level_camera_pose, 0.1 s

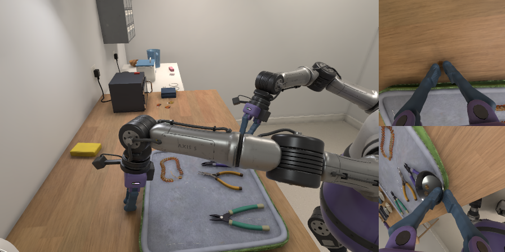R 182 407 639, -39 87 -31, 71 49 51, 3. L -156 450 404, -22 97 -6, -28 -1 96, 7. Camera 465, 0 48 88, 100 1 0
R546602410461587469571549551003 L461612351478597494472499596007

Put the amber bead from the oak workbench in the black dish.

R545602410461587469571549551000 L461612351478597495472499596008
